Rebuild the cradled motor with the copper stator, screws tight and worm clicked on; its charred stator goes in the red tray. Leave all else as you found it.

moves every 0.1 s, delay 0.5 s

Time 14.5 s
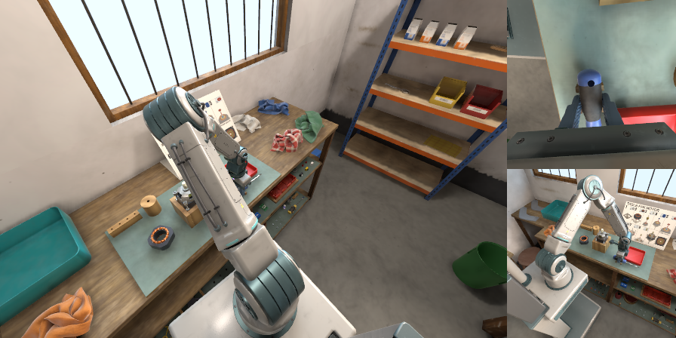C546 R486682397499600500427499568033e462557345

R454458500482500516500
R453457500481500517500e508504511
R453457500482500517500e507507512
R453456500482500517500e507508514
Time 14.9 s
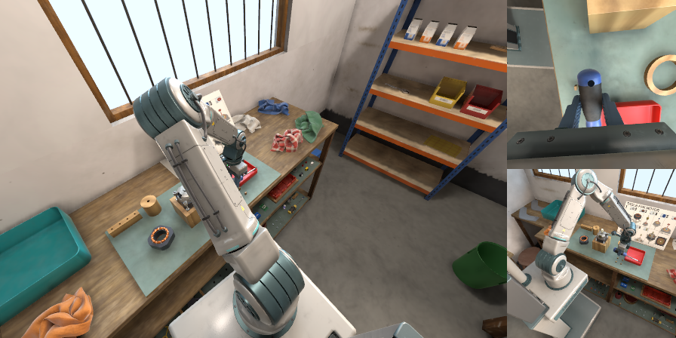C546 R477668397488599488427499568033e465551341

R455456500482500517500e507510515
R460461500484500516500
R466468500486500513500
R476476501490500510500
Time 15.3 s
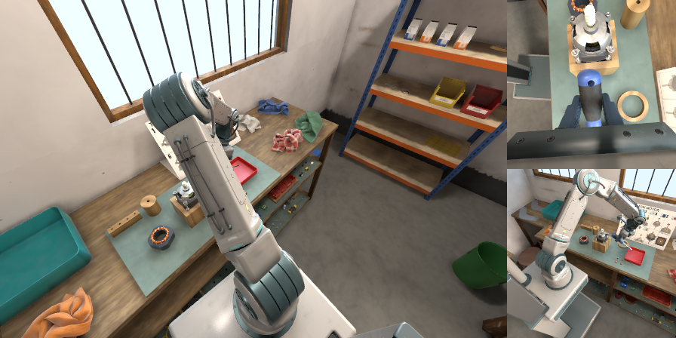C546 R457649397466587464427500568033e469551345

R485486501494500506500
R494494500497501503500
R498498499
hold
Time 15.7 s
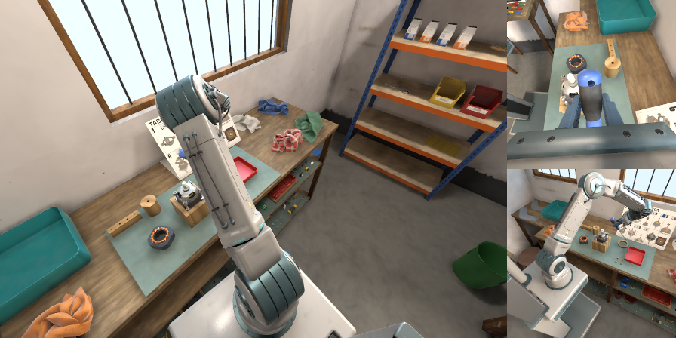C546 R439631396449566445426500568033e472555350

hold
R492500496499500502500
R482501489497500504500
R467502480493500506500
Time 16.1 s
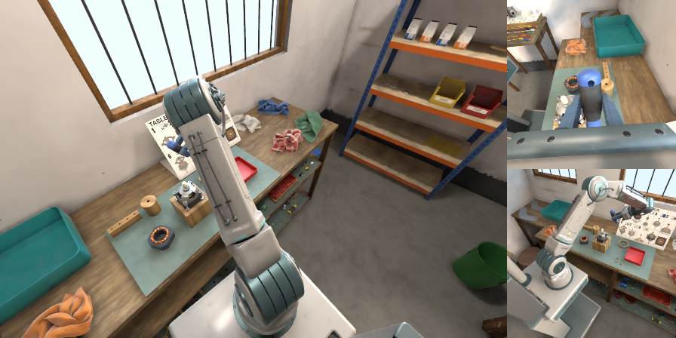C546 R434626396444557440427500568033e472556352

R455503472490500508500
R448503468489500510500e482508496
R445503467489500511500e480511496
R444503467489500511500e481513497
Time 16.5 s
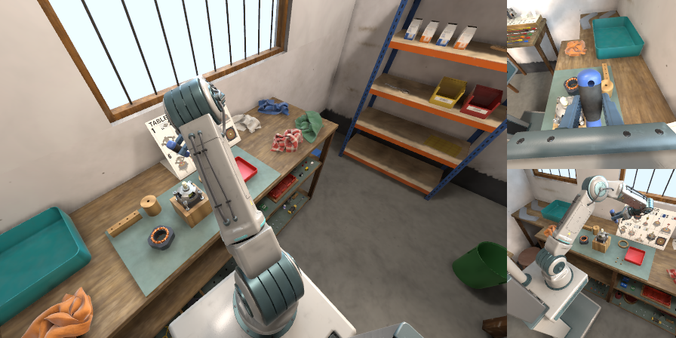C546 R431626395443555439427499568033e471557351

R446503467488501511500e482514499
R450505469489501511500e482516500
R455508473490500510500e482520501
R467514481493500507500
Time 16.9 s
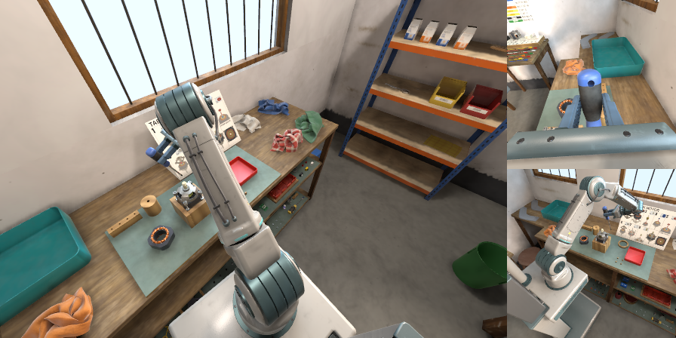C546 R412627383437538432426500568033e464560350

R480520489496501504500
R492522495498501502500
R498522498
R500517500
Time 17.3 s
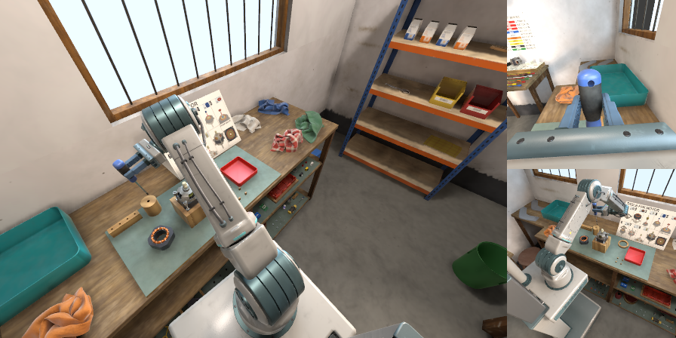C546 R389629369433516427426499568033e456567349

R501510501
R501504500
R500501500
hold
